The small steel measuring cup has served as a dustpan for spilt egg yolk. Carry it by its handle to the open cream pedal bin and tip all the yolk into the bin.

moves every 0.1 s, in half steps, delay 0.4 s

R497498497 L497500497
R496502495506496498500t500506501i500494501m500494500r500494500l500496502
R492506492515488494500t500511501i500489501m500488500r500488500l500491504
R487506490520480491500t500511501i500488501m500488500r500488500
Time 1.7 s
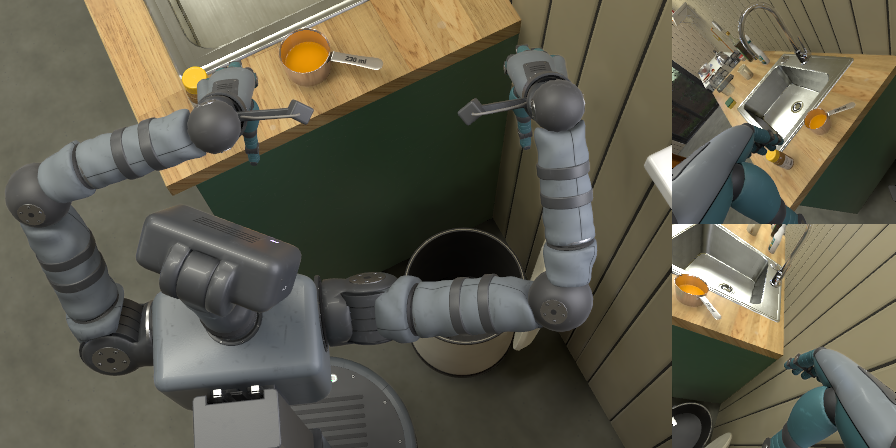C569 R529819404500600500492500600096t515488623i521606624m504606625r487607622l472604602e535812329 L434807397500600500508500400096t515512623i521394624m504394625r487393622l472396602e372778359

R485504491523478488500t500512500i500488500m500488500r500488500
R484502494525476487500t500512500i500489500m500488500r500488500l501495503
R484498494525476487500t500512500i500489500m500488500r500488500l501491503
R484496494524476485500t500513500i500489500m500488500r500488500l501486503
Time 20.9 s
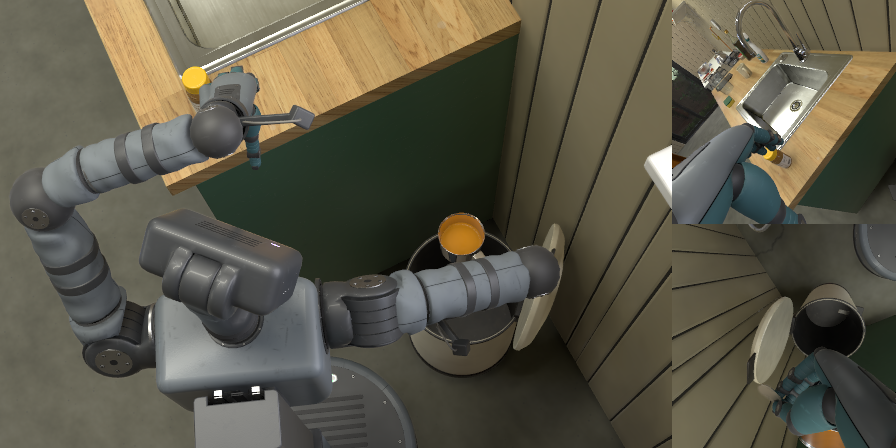C569 R524939376575514564496599484000t515540623i521552625m503552625r487552621l472549609e533864354 L434812397500600500508500400096t515512623i521394624m504394625r487393622l472396602e372781359

R499540498e500542500 L497542499e501542502
R499542498e500542500 L498542496e503542501
R499542498e499542498 L498542494e503542501
R498536496e501540497 L497538497e503540501
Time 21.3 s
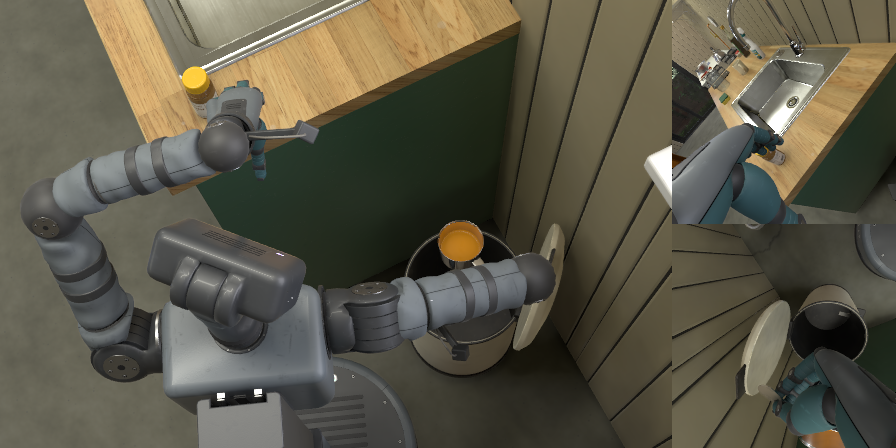C569 R523950376575514564496599484000t515540623i521552625m503552625r487552621l472549609e533874354 L434822397500600500508500400096t515512623i521394624m504394625r487393622l472396602e372791359

R499536498e500540500 L497538497e503540501
R497540499e500542500 L497542497e501542502
R497540499e500542500 L498540496e503542501
R499538498e500540500 L499540498e503542501
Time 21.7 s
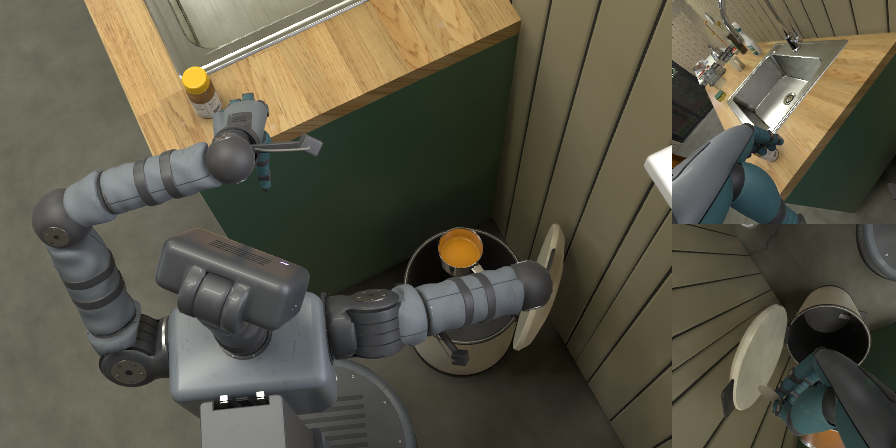C569 R523959376575514564496599484000t515540623i521552625m503552625r487552621l472549609e533883354 L434831397500600500508500400096t515512623i521394624m504394625r487393622l472396602e372800359

R499536498e502540499 L498538496e503542501
R499540498e501542497 L497540497e503542501
R499542498e500542500 L497542499e501542502
R499538498e500540500 L497540499e503540501
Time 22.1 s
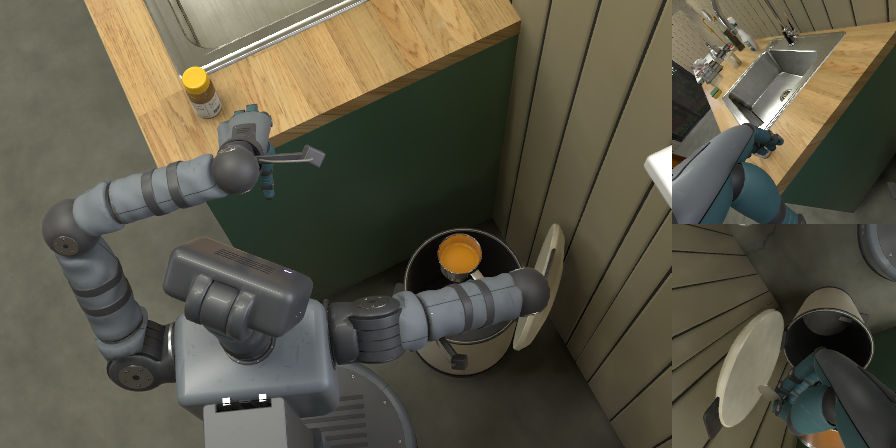C569 R523969376575514564496599484000t515540623i521552625m503552625r487552621l472549609e533893355 L434841397500600500508500400096t515512623i521394624m504394625r487393622l472396602e372809359

R498536501m502484490e500540500 L497540497e503540501
R497538499e500542500 L498540496e503542501
R499542498e500544500 L498542496e502542504
R499542498m501486491e500542500 L498540496e502542504
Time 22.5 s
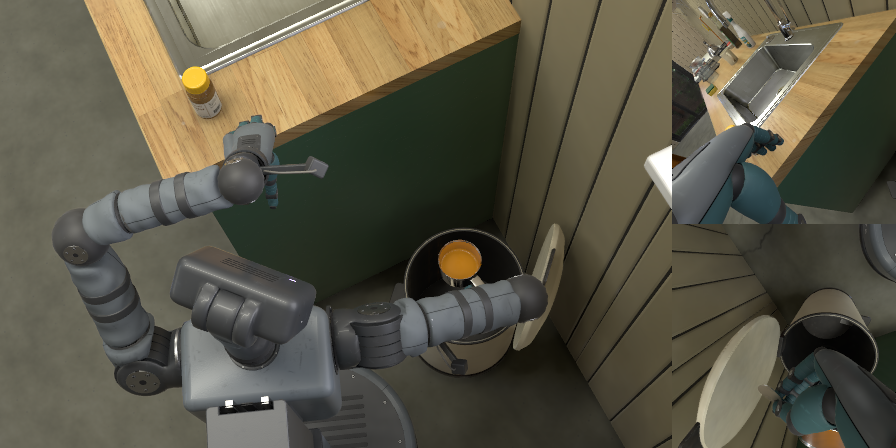C569 R523978376575514564496599484000t515540623i521552625m503552625r487552621l472549609e533902354 L434850397500600500508500400096t515512623i521394624m504394625r487393622l472396602e372819359

R499540498e500542500 L497540499e501540502
R497536499e502538499 L497538499e502540499
R498536501m502484490e502540499 L498538496e503540501
R500538500e500540500 L498540496e503540501
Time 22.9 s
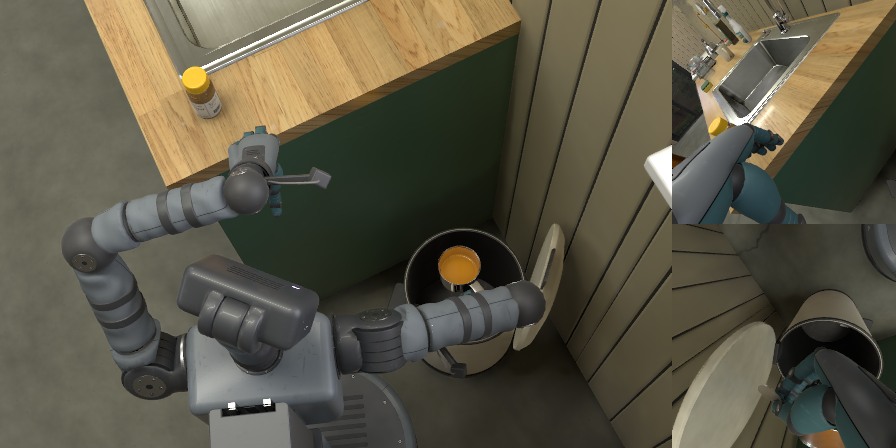C569 R523987376575514564496599484000t515540623i521552625m505552625r487552621l472549609e533911355 L434860397500600500508500400096t515512623i521394624m504394625r487393622l472396602e372828359

R501538497e500540500 L497540499e503540501
R499534498m501485491e501538497 L497536499e503540501
R497528499e503534497 L498528496e504538500
R499520498e503526497 L498520496e506530498
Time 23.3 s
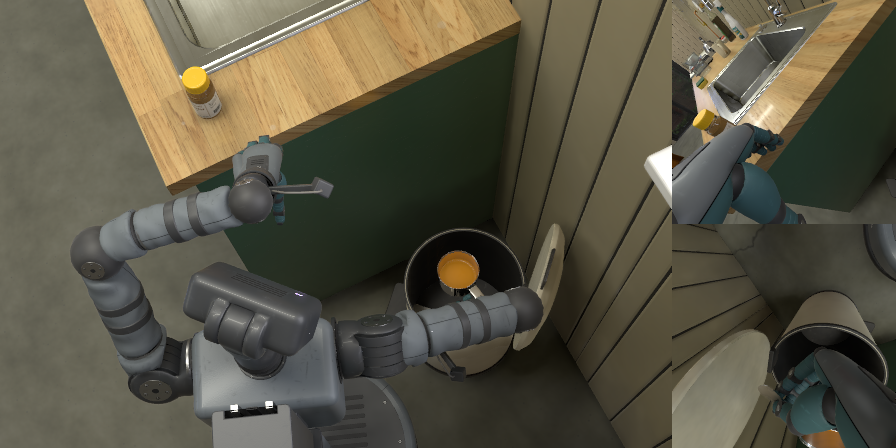C569 R523996376575514564496599484000t515540623i521552625m504552624r487552621l472549609e533920355 L434868397500600500508500400096t515512623i521394624m504394625r487393622l472396602e372837359

R499512498i498478488m500486492e502516499 L499512498e504518498
hold
hold
Rm499487493
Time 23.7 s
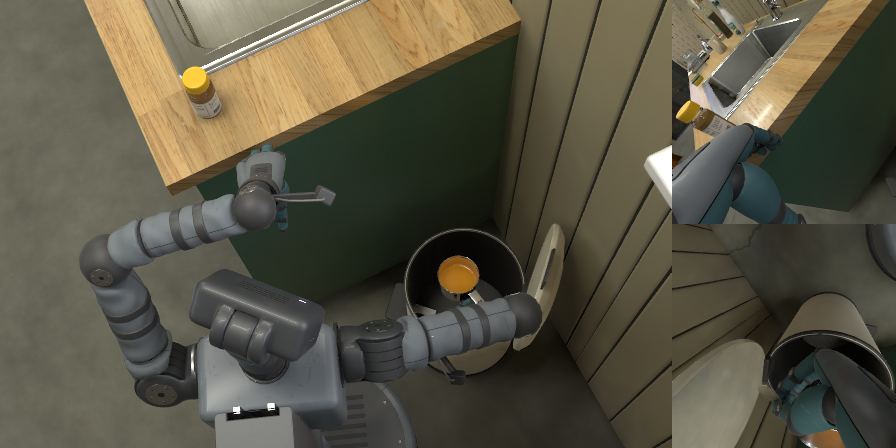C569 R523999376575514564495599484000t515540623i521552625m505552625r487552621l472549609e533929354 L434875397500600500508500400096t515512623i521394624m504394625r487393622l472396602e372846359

L497502497
hold
R503496501499498498500t504535481m503483490
R509488507491490495500m504482489
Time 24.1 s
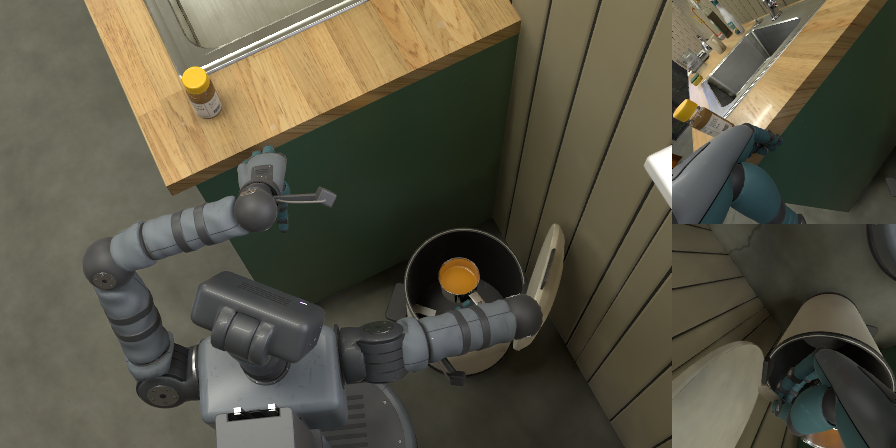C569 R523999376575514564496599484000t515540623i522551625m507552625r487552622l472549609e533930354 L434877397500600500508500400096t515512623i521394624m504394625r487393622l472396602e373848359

R516480513483482492500
R522474516480478489500i498479489m502485491
R521474519477476486500
R518474523476476484500
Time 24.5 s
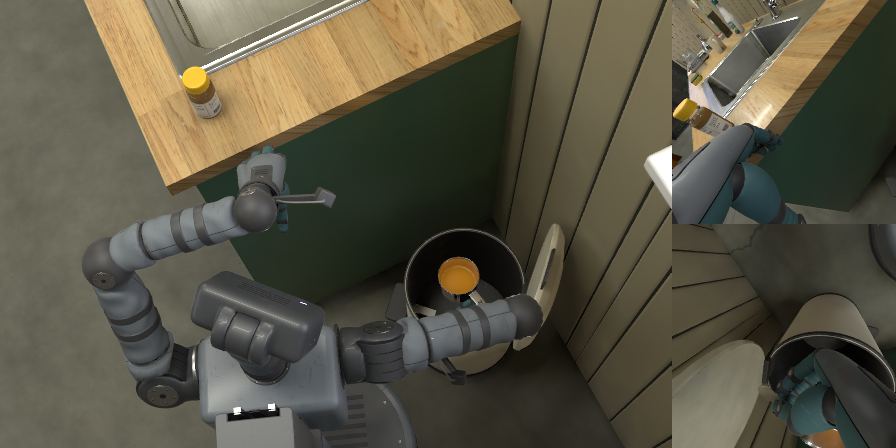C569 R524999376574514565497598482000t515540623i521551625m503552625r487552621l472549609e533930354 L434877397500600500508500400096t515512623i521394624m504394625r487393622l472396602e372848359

R516472526478476485500m502484490
R514472527479476483500
R510474528479476481500
R506476530480476480500m501486491
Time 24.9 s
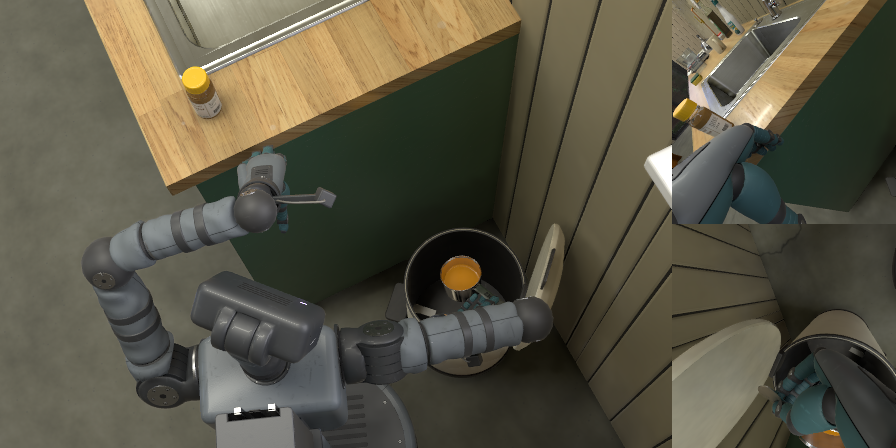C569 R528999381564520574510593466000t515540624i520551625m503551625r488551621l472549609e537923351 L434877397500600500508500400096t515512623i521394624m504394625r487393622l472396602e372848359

R502476530482474479500
R500476530482474479500
R498478531482476479500m502484491
R493480529484476479500
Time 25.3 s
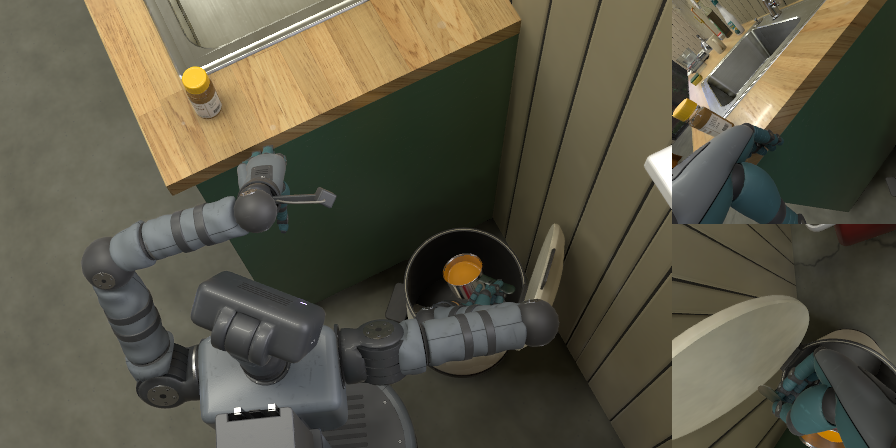C569 R531994388553526581530584454000t515540624i520551625m505551625r488551621l472549609e538917348 L434877397500600500508500400096t515512623i521394624m504394625r487393622l472396602e372848359

R489480529485476476500
R485480531487476475500
R484482529489476474500
R481484526489476474500
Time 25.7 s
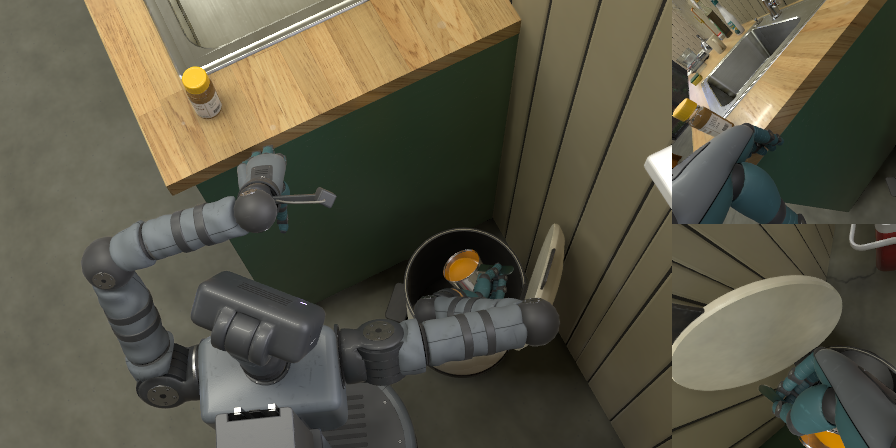C569 R530989395541530586552570451000t515540624i520551625m503551625r488551621l472549609e538916348 L434877397500600500508500400096t515512623i521394624m504394625r487393622l472396602e372848359

R475486524490474476500
R475488522492474475500
R473488518493476473500
R471490515494476472500
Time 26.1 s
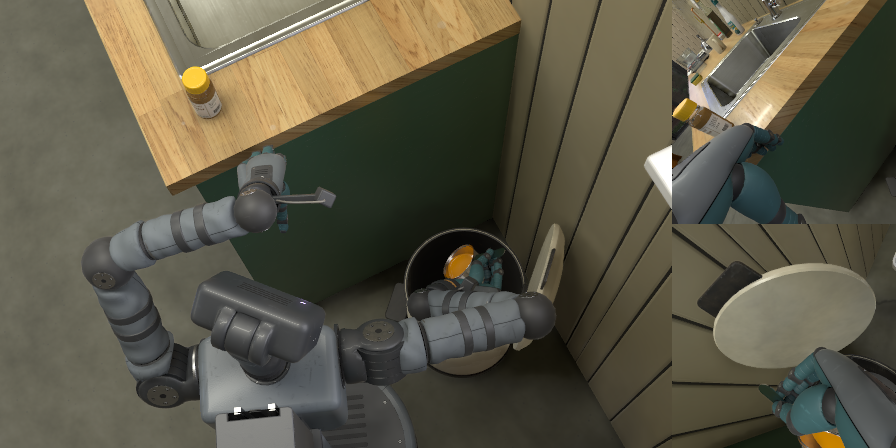C569 R527985402530532590573553457000t515540624i520551625m504551625r488550621l472549609e537918351 L434877397500600500508500400096t515512623i521394624m504394625r487393622l472396602e372848359

R469492514495476474500
R467494510497476473500
R468496507498476470500e487516525
R469496505499476472500r500498499e485516522
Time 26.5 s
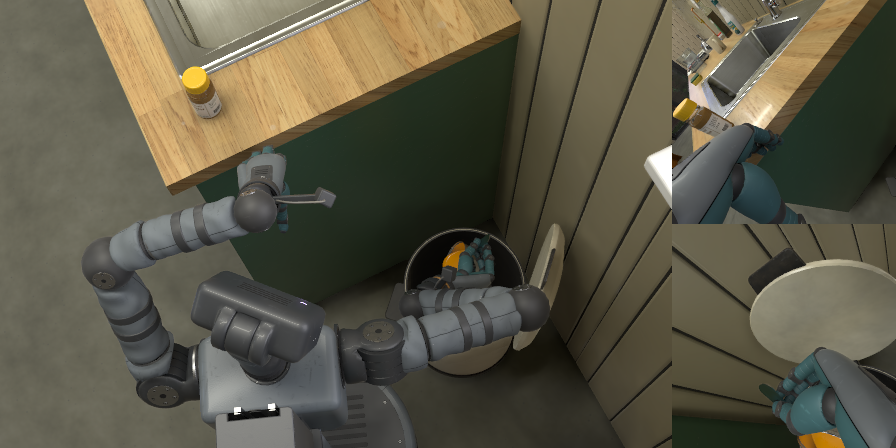C569 R521983407519534592589534469000t515540624i520552625m504550625r488550621l472549609e536921355 L434877397500600500508500400096t515512623i521394624m504394625r487393622l472396602e372848359

R466498502499476472500e489522509
R466502497501476471500e490528502
R467502495503474472500e491528495
R466502493505474472500e493528490
